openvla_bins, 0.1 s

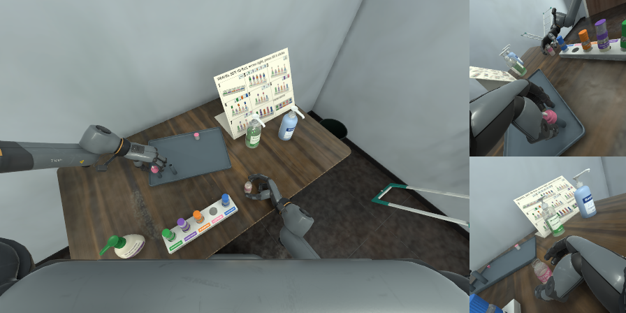R 63 122 740, -89 2 47, 26 -81 52, 54, tips 17 11 124, 27 82 125, 6 82 124, -13 40 66. L -325 48 740, 0 55 83, -98 14 -10, 36, tips 16 -21 123, 26 -73 124, 6 -73 125, -13 -40 67. Base. Head 0 57. Camera 726, 0 -54 -84

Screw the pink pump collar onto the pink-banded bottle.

128 128 128 128 128 128 145 128 128 128 128 128 128 128 128 128 128 128 128 128 128 128 128 128 128 95 128 128 128 128 128 128 128 128 128 128 128 128 128 128 128 128 128
